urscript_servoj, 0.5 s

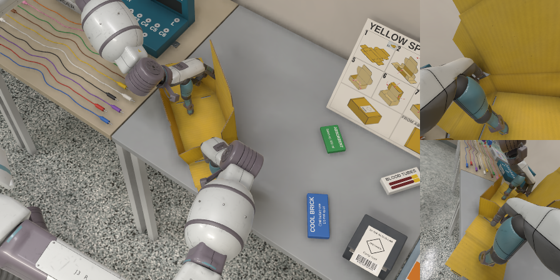R joints 89 52 -75 102 99 -60 -49, 655 -142 35, 0 0 -100, 0 100 0, 51, tips 22 10 153, 22 107 155, 8 54 93. L joints 105 44 -106 117 18 -83 121, 731 135 37, 32 -7 -95, -85 -47 -25, 80, tips 29 14 152, 22 -119 155, 9 -55 93. Torso joints 451. Base. Camera 326 -899 1483, 21 50 -84, 92 -39 0
servoj([1.5463, 0.9001, -1.3077, 1.7810, 1.7289, -1.0522, -0.8570]) # right
rq_move(147) # right
set_thumb([0.022, 0.010, 0.153]) # right
set_index([0.022, 0.107, 0.155]) # right
set_middle([0.008, 0.054, 0.093]) # right
servoj([1.8309, 0.7623, -1.8492, 2.0424, 0.3172, -1.4400, 2.1089]) # left
rq_move(83) # left
set_thumb([0.029, 0.014, 0.152]) # left
set_index([0.022, -0.119, 0.155]) # left
set_middle([0.009, -0.055, 0.093]) # left
set_torso([0.451])
set_base([0.000, 0.000, 0.0000])

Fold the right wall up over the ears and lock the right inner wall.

servoj([1.5079, 0.9611, -1.2425, 1.5851, 1.9346, -1.1182, -1.1646]) # right
rq_move(200) # right
set_thumb([0.024, 0.027, 0.133]) # right
set_index([0.025, 0.090, 0.135]) # right
set_middle([0.008, 0.055, 0.093]) # right
servoj([1.8123, 0.7465, -1.8707, 2.0257, 0.2635, -1.4562, 2.1252]) # left
rq_move(116) # left
set_thumb([0.021, 0.006, 0.153]) # left
set_index([0.022, -0.114, 0.156]) # left
set_middle([0.008, -0.056, 0.093]) # left
set_base([0.000, 0.000, 0.0005])
